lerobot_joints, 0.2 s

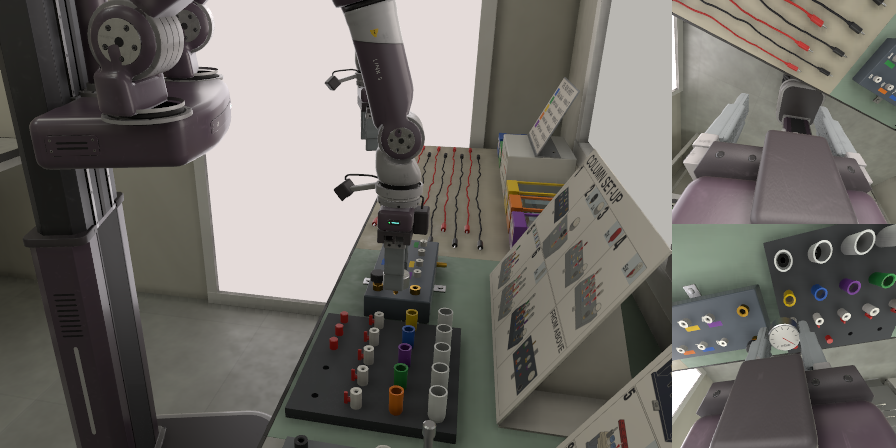R joints 11 43 33 88 -2 15 8, 432 -262 885, 0 -1 -100, -29 -96 1, 41. L joints 5 30 27 97 0 27 -4, 444 219 984, 0 0 -100, 0 -100 0, 94. Torso joints 816. Base. Camera 294 -1039 1297, 5 92 -38, 100 -6 -1
{"right_j1.pos": 10.8, "right_j2.pos": 42.6, "right_j3.pos": 33.3, "right_j4.pos": 88.4, "right_j5.pos": -2.1, "right_j6.pos": 15.4, "right_j7.pos": 7.7, "right_grip.pos": 44, "left_j1.pos": 4.5, "left_j2.pos": 30.0, "left_j3.pos": 26.8, "left_j4.pos": 96.6, "left_j5.pos": -0.1, "left_j6.pos": 26.6, "left_j7.pos": -4.5, "left_grip.pos": 100, "t1.pos": 815.6, "forward.pos": 0.0, "left.pos": 0.0, "turn_left.pos": 0.0}

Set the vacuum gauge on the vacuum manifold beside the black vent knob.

{"right_j1.pos": 5.0, "right_j2.pos": 45.8, "right_j3.pos": 30.8, "right_j4.pos": 83.7, "right_j5.pos": -0.5, "right_j6.pos": 19.2, "right_j7.pos": 12.0, "right_grip.pos": 39, "left_j1.pos": 4.6, "left_j2.pos": 29.9, "left_j3.pos": 26.8, "left_j4.pos": 96.7, "left_j5.pos": 0.0, "left_j6.pos": 26.6, "left_j7.pos": -4.6, "left_grip.pos": 100, "t1.pos": 815.6, "forward.pos": 0.1, "left.pos": 0.0, "turn_left.pos": 0.0}
